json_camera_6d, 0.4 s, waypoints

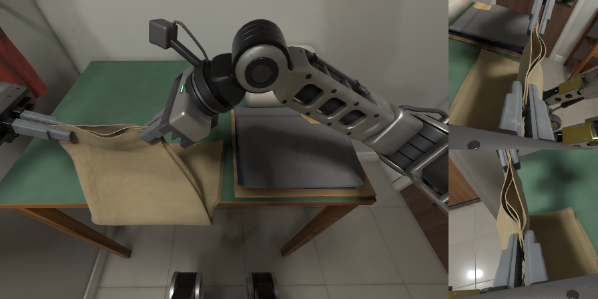R -124 -29 331, -79 36 50, 4 -78 62, 5. L -267 -30 337, 92 23 32, 3 76 -65, 5. Base. Head 0 53. Camera 1220, 0 -61 -79
{"right": {"position": [-0.124, -0.029, 0.331], "rotation": [-0.615, -0.506, -0.604, 0.037, -0.784, 0.619], "gripper": 0.005}, "left": {"position": [-0.267, -0.030, 0.337], "rotation": [0.394, -0.603, -0.693, 0.033, 0.763, -0.646], "gripper": 0.005}, "base": [0.000, 0.000, 0.000], "head": [0.000, 0.918]}

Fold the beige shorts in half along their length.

{"right": {"position": [-0.124, -0.035, 0.377], "rotation": [-0.600, -0.645, -0.472, 0.097, -0.645, 0.758], "gripper": 0.000}, "left": {"position": [-0.267, -0.035, 0.385], "rotation": [0.397, -0.748, -0.532, 0.106, 0.613, -0.783], "gripper": 0.004}, "base": [-0.001, 0.000, 0.000], "head": [0.002, 0.916]}
